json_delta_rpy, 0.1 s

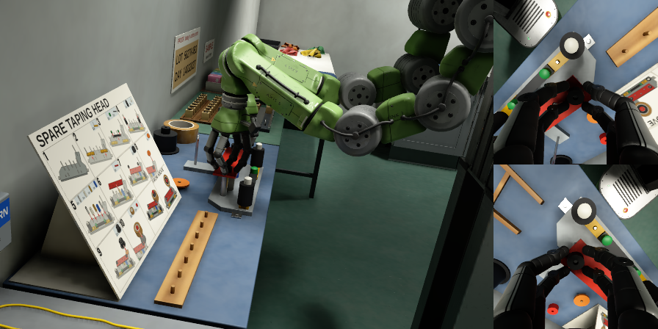R 541 -111 91, 0 0 -100, -73 68 0, 19, tips 18 -17 147, 18 18 147, -18 18 146, -18 -18 147. L 542 65 91, 0 0 -100, 68 73 0, 20, tips 18 18 147, 18 -18 146, -18 -18 147, -18 17 146. Base. Camera 416 1180 525, 7 -93 -35, -98 -12 13

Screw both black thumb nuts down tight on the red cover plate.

{"right": {"position": {"x": 0.3, "y": 0.1, "z": -0.3}, "rotation": {"roll": 0.0, "pitch": 0.0, "yaw": 11.6}}, "left": {"rotation": {"roll": 0.0, "pitch": 0.0, "yaw": 11.7}}}
